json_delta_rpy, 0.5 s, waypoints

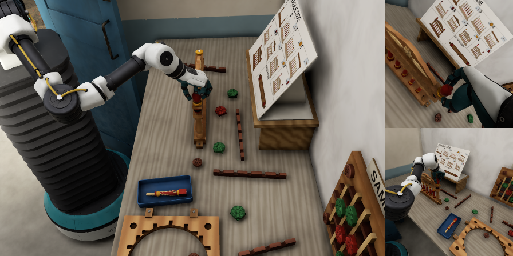R 461 -524 245, -1 -1 -100, 96 -28 -1, 32, tips 15 23 124, 24 71 126, 6 70 125, -10 43 57, -22 42 52. Base. Camera 42 -1302 1024, 31 61 -73, 86 -51 -6

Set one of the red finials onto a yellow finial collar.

{"arm": {"position": {"x": 1.1, "y": 0.2, "z": 0.5}, "rotation": {"roll": 0.4, "pitch": -0.4, "yaw": 44.5}, "thumb": {"thumb_x": 0.7, "thumb_y": 0.1, "thumb_z": 0.8}, "index": {"index_x": 0.0, "index_y": -1.0, "index_z": 0.0}, "middle": {"middle_x": 0.0, "middle_y": -0.2, "middle_z": 0.0}, "ring": {"ring_x": 0.0, "ring_y": -1.7, "ring_z": 5.2}, "little": {"little_x": 1.0, "little_y": -2.0, "little_z": 5.0}}, "base": {"forward": 0.0, "left": 0.1, "turn_left": 0.0}}
